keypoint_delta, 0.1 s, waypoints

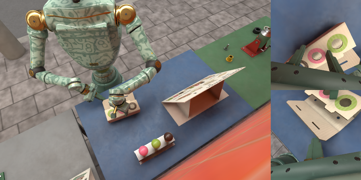R -245 938 490, 67 74 -10, -16 0 -99, 0. L -116 907 385, 1 100 -2, -88 1 48, 58. Base. Camera 980, -3 86 51, 100 3 0

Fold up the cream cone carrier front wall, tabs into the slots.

R503490492500501503500501503 L501507500502500500494502504 B499500500
